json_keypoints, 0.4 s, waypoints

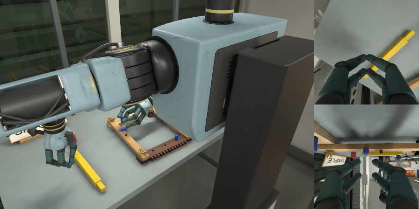R 442 27 82, 8 90 -42, -100 9 0, 25, tips 19 -21 131, 19 20 131, -19 21 131, -19 -20 131. L 335 325 107, 0 -1 -100, 64 -77 1, 0, tips 19 6 131, 19 -7 131, -19 -7 130, -19 6 130. Base. Camera -270 458 641, 65 -56 -50, -65 -76 1
{"right": {"points": [432.8, -81.3, 133.2, 464.3, 25.1, 82.2, 419.9, 28.9, 82.3], "thumb": [18.6, -20.7, 131.0], "index": [18.6, 20.1, 131.1], "middle": [-18.6, 20.5, 131.3], "ring": [-18.6, -20.2, 131.1]}, "left": {"points": [334.5, 325.3, 227.0, 341.3, 317.0, 107.1, 328.5, 332.4, 106.9], "thumb": [19.0, 6.3, 130.6], "index": [18.6, -6.8, 130.6], "middle": [-18.6, -6.7, 130.4], "ring": [-18.6, 6.4, 130.4]}, "base": [0.0, 0.0, 0.000]}

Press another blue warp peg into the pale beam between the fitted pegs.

{"right": {"points": [432.0, -81.1, 111.3, 464.5, 24.9, 60.3, 419.7, 29.1, 60.3], "thumb": [18.6, -20.8, 130.9], "index": [18.6, 20.5, 131.2], "middle": [-18.6, 20.4, 131.4], "ring": [-18.6, -20.6, 131.2]}, "left": {"points": [334.9, 325.7, 226.5, 341.7, 317.4, 106.6, 329.0, 332.8, 106.5], "thumb": [19.0, 4.2, 129.4], "index": [18.6, -3.2, 129.2], "middle": [-18.6, -3.6, 128.9], "ring": [-18.6, 3.3, 129.0]}, "base": [-0.1, -0.4, 0.000]}
